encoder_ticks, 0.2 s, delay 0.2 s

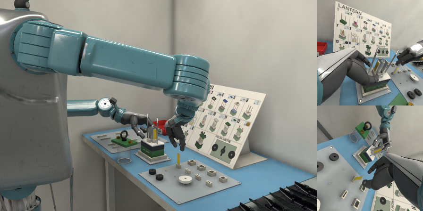R joints 83 31 -101 85 97 -34 -50, 525 -65 85, 26 0 -97, 0 100 0, 14, tips 15 27 124, 15 68 126, 6 43 74. L joints 20 34 -30 95 75 -33 24, 501 108 84, -1 -85 -53, -100 2 -3, 20, tips 15 -22 124, 15 -72 126, 6 -43 74. Torso joints 342. Base. Camera -91 -911 455, 52 83 -21, 85 -53 1
2990,2401,896,3010,3154,1660,1484,14,15,27,124,15,68,126,6,43,74,2273,2432,1710,3127,2904,1676,2323,20,15,-22,124,15,-72,126,6,-43,74,342,0,0,2048

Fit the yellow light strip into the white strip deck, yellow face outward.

2985,2400,895,3008,3149,1665,1484,14,15,26,124,15,68,126,6,43,75,2274,2426,1707,3125,2895,1678,2328,20,15,-22,124,15,-71,125,6,-44,75,342,0,0,2048
